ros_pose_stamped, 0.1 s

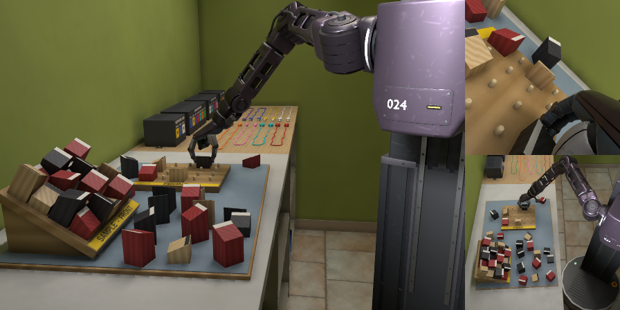R 14 -638 54, 2 -2 -100, 55 -83 3, 34, tips 11 16 104, 20 62 105, 5 63 105, -9 36 47, -18 35 43. Base. Camera 877 276 393, -71 -66 -25, -67 74 -2
pose: {position: {x: 0.0137, y: -0.6384, z: 0.0538}, orientation: {x: 0.957, y: 0.289, z: 0.004, w: 0.014}}
gripper: {position: 0.0340}
thumb: {thumb_x: 0.0115, thumb_y: 0.0159, thumb_z: 0.1043}
index: {index_x: 0.0196, index_y: 0.0623, index_z: 0.1051}
middle: {middle_x: 0.0053, middle_y: 0.0626, middle_z: 0.1047}
ring: {ring_x: -0.0089, ring_y: 0.0358, ring_z: 0.0473}
little: {little_x: -0.0184, little_y: 0.0353, little_z: 0.0429}
base: {forward: 0.0000, left: 0.0000, turn_left: 0.000}

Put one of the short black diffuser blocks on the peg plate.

pose: {position: {x: 0.0133, y: -0.6389, z: 0.0423}, orientation: {x: 0.957, y: 0.290, z: 0.004, w: 0.011}}
gripper: {position: 0.0192}
thumb: {thumb_x: 0.0150, thumb_y: 0.0460, thumb_z: 0.0943}
index: {index_x: 0.0179, index_y: 0.0461, index_z: 0.1011}
middle: {middle_x: 0.0044, middle_y: 0.0472, middle_z: 0.0998}
ring: {ring_x: -0.0090, ring_y: 0.0359, ring_z: 0.0470}
little: {little_x: -0.0181, little_y: 0.0354, little_z: 0.0430}
